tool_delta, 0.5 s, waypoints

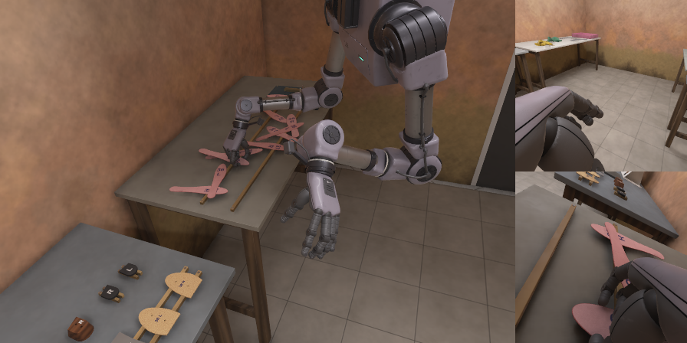R -136 819 1201, 13 99 -4, -65 6 -76, 20, tips 15 21 109, 23 69 110, 5 43 74, -11 40 66, -27 38 59. L 33 575 557, -55 79 -28, -38 5 92, 96, tips 15 12 123, 26 -105 124, 5 -106 125, -16 -106 122, -40 -102 103. Base. Camera 1628, -5 58 81, 100 9 0

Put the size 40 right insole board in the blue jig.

R502499488500500500484t500506499i500494498m500500495r500501496l500501496 B500500500
